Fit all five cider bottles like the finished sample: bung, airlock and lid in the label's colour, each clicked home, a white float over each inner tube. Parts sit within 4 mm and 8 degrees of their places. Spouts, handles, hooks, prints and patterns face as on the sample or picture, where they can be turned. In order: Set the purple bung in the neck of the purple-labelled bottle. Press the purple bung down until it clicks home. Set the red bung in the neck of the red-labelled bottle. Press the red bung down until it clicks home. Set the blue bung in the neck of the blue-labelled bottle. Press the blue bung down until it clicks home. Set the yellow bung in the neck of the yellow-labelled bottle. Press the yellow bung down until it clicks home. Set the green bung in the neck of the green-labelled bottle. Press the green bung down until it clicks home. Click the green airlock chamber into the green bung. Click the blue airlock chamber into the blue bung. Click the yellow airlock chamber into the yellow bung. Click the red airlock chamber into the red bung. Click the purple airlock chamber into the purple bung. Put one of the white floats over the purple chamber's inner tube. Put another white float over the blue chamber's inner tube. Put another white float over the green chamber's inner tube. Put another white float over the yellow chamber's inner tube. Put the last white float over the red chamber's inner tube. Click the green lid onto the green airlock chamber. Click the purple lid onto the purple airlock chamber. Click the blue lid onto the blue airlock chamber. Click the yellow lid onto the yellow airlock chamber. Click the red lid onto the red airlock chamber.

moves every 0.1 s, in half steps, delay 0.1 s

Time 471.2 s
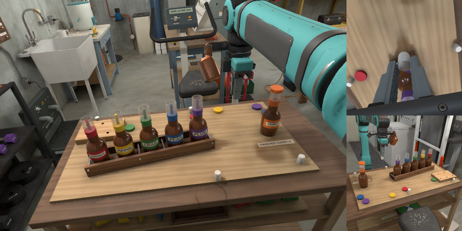C534 R540583397500600500496500400018

R382444513502562502500
R393464511502552502500
R409486510500540502500
R438506506500528502500
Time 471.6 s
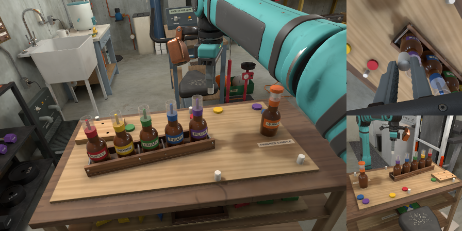C534 R520574400500600500459500409018

R465518502500518500500
R484518499500510500500
hold
hold
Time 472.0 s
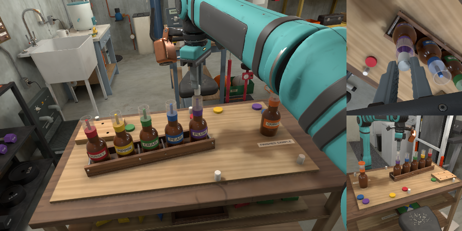C534 R513576400500600500450500414018

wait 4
R505496497
hold
hold
hold
